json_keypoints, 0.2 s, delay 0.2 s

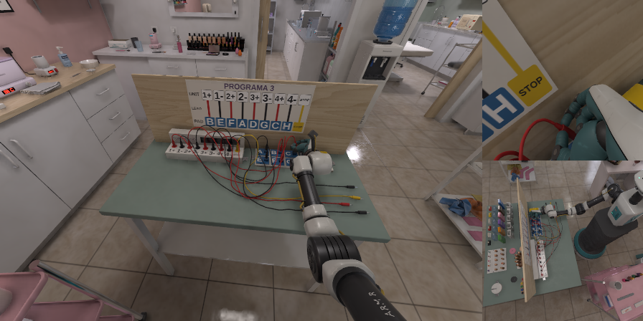R 791 -324 65, 76 49 -42, 54 -84 0, 0, tips 17 36 105, 19 57 107, 7 46 62, -10 44 55, -22 42 50. Base. Head -6 35. Camera 143 -12 567, 74 -8 -67, -10 -99 1
{"arm": {"points": [699.3, -382.3, 115.5, 785.6, -315.2, 65.0, 796.4, -332.2, 64.9], "thumb": [17.1, 36.1, 105.3], "index": [18.6, 56.6, 106.9], "middle": [6.6, 45.7, 61.8], "ring": [-10.3, 43.7, 55.3], "little": [-22.1, 42.0, 50.3]}, "base": [0.0, 0.0, 0.000], "head": [-0.101, 0.603]}

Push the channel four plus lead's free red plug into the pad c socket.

{"arm": {"points": [705.7, -380.1, 107.2, 792.5, -312.6, 58.1, 803.3, -329.5, 58.0], "thumb": [18.9, 46.5, 100.7], "index": [21.7, 44.1, 97.3], "middle": [6.6, 45.7, 61.9], "ring": [-10.4, 43.9, 55.2], "little": [-21.8, 41.6, 50.9]}}
